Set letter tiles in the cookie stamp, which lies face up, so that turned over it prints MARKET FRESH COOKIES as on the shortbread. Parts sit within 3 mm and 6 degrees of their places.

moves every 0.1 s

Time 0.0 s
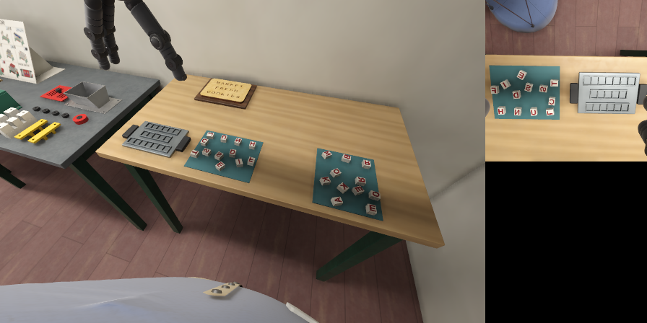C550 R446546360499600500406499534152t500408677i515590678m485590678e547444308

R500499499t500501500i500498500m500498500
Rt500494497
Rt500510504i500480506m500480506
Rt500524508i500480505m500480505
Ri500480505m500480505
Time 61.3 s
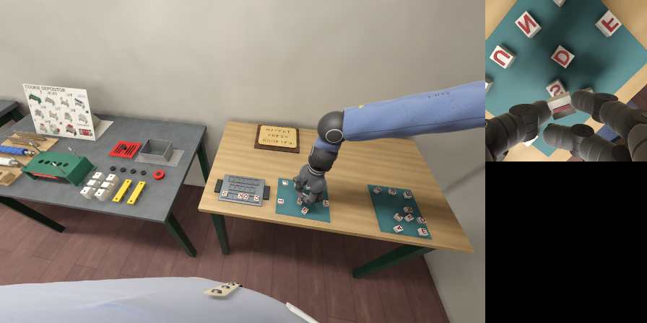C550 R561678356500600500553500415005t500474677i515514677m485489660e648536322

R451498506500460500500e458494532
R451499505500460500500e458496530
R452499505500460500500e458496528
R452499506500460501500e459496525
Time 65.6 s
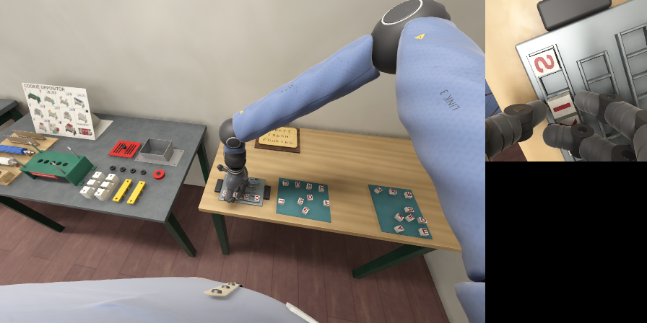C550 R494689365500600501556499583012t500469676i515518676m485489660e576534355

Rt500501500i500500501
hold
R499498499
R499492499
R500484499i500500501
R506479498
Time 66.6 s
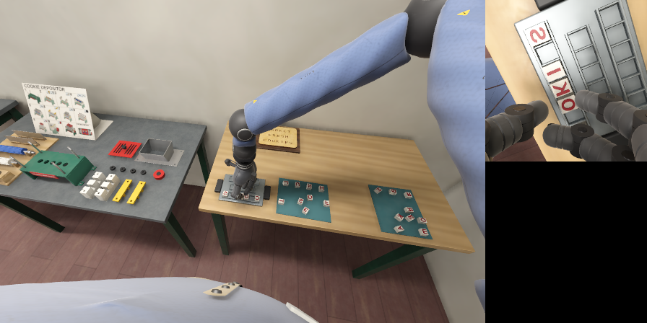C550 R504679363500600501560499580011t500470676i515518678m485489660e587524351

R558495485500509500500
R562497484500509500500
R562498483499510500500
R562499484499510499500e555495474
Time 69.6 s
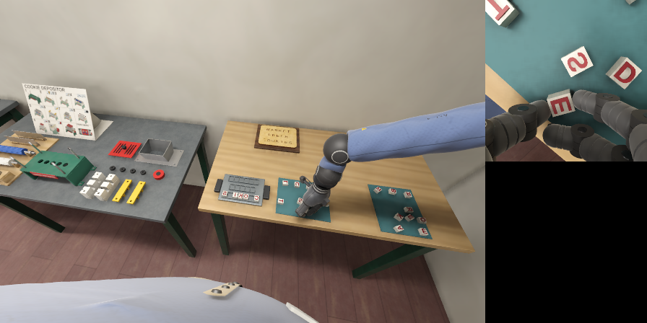C550 R569692346500600501586499552007t500473677i515515677m485489660e651542319

Rt500502499
Rt500503499i500496499
Rt500504499i500496499
Rt500505499
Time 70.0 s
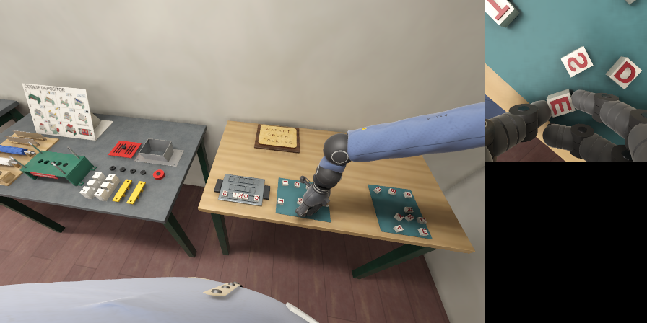C550 R569692346500600501586499552006t500474677i515514678m485489660e651542319

Ri500495498
Ri500495498
hold
hold
R499492500
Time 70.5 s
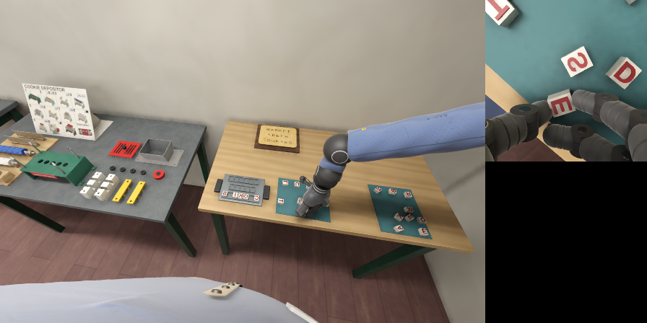C550 R569692346500600501586499552005t500475677i515515678m485489660e651542319

R498484500
R494477500500504500500
R489474500500508500500
R481475503500515500500e490487507
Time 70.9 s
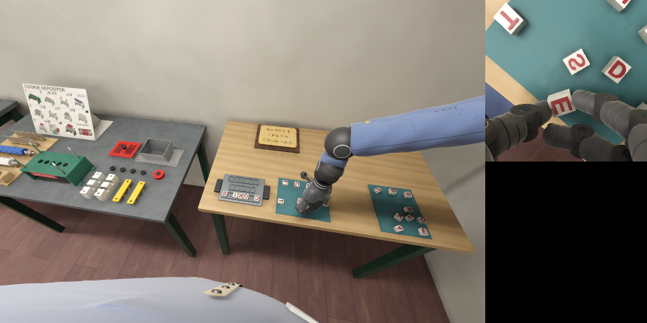C550 R567684347500600501588500547005t500475677i515515678m485489660e651537319

R474480506499523500500
R465488508499530500500
R460494509500535500500
R457497509500537500500
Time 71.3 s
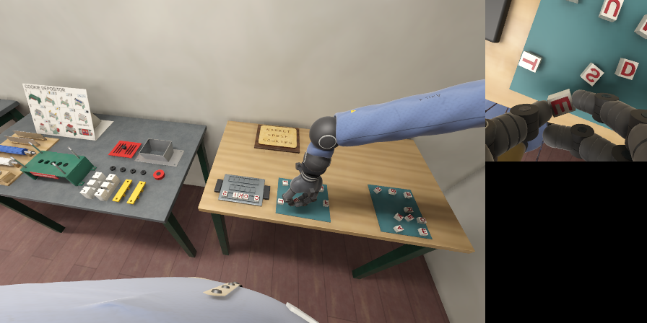C550 R554679350500600500600500509005t500475677i515515678m485489660e643537326

R457498509500538501500e474513521
R457499508500538501500
R457499508501538501500
R457499509501538501500
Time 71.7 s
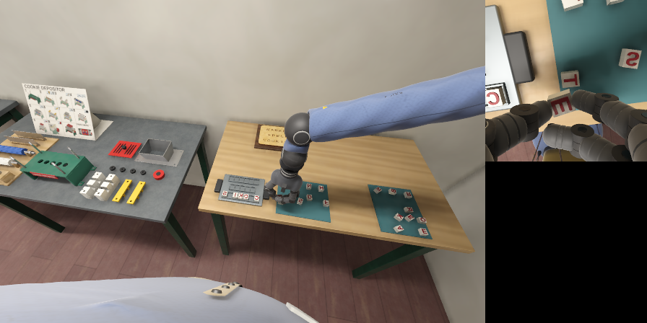C550 R539679353499600500592501462005t500475677i515515678m485489660e631543335

R457499509501538501500
R457499509501538500500
R456499508501538500500
R457499509501538500500e466513517
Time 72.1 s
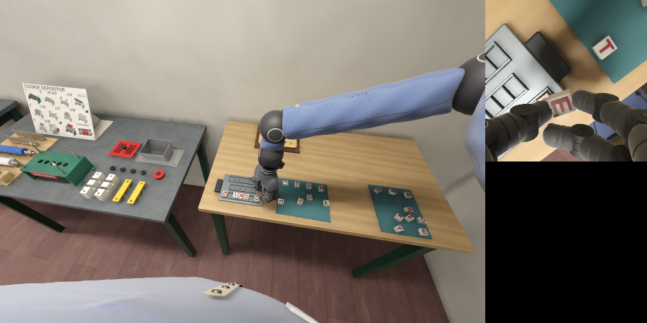C550 R519679358499600502553502415005t500475677i515515678m485489660e617550343

R457499509501538501500
R457499509502538500500e464511515
R457499508502538500500e456496517
R457502508501538500500e453494516
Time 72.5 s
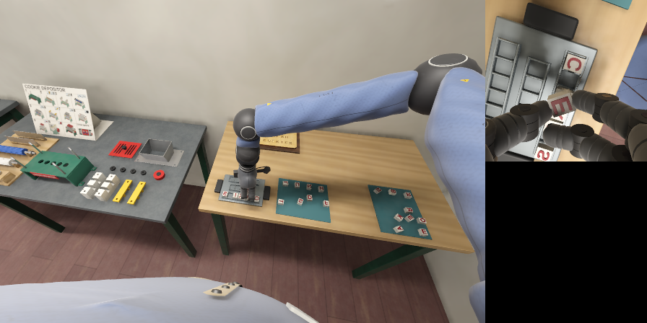C550 R502679362500600504501504400005t500475677i515515678m485489660e600553350

R458505509501537500500
R463507508501533500500e465512509
R471510506501526500500e465499508
R480511503501518500500e473498506
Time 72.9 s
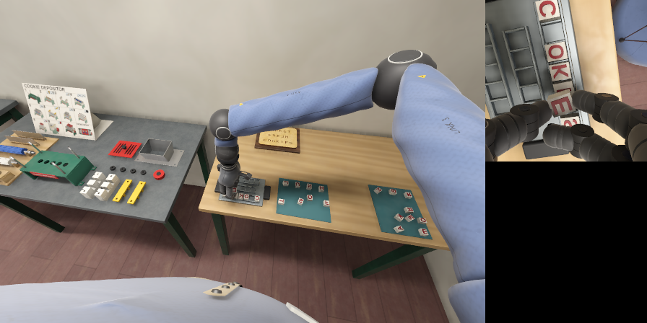C550 R488682365502600504455504411005t500475677i515515678m485489660e584553354

R487510501501511500500e486505502
R495506500501505500500
hold
R499501498
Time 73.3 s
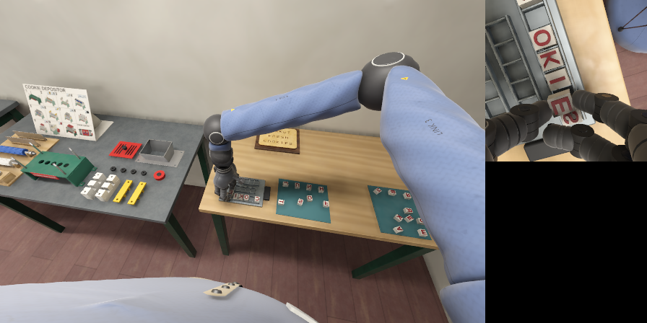C550 R484687366502600504446505416005t500475677i515515678m485489660e579556355

hold
R499498499500500500500
hold
R499501499
R497506499
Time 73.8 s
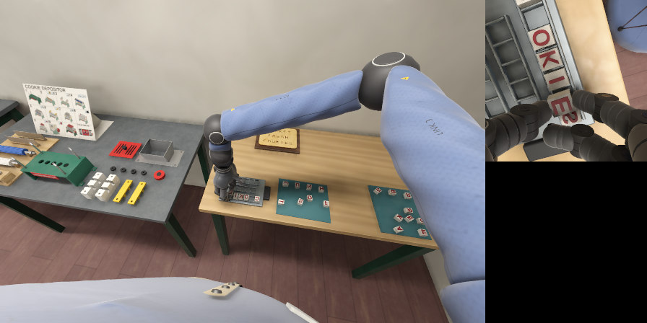C550 R484686366502600504446505416005t500475677i515515678m485489660e579556355

R497508499
R498507499
R499505500
R499503500
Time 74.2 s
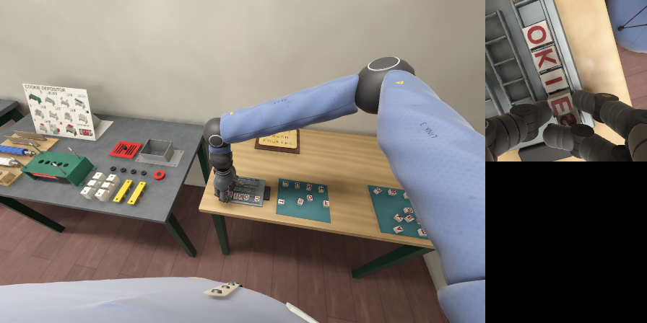C550 R484690366502600504447505416005t500475677i515515678m485489660e578558355

R499502499
R499502499
hold
Rt500499500i500497499
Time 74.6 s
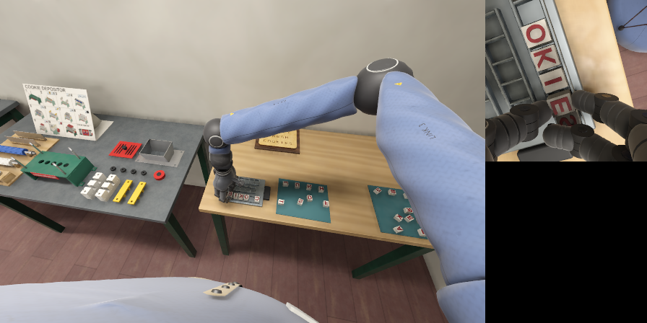C550 R484690366502600504447505416005t500474677i515514677m485489660e578559355

hold
hold
Rt500502499
Rt500498499i500502500
